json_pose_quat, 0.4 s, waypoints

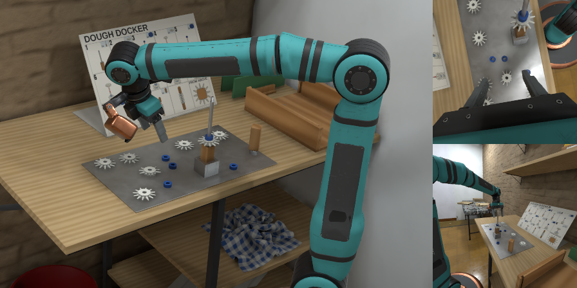R 482 248 953, 0 -41 -91, -100 -2 1, 72. Camera -871 1192 1820, 67 -57 -48, -61 -79 8
{"arm": {"position": [0.482, 0.248, 0.953], "rotation": [0.148, 0.697, -0.686, 0.146], "gripper": 0.072}}

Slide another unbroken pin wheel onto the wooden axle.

{"arm": {"position": [0.571, 0.265, 0.872], "rotation": [0.148, 0.689, -0.694, 0.146]}}
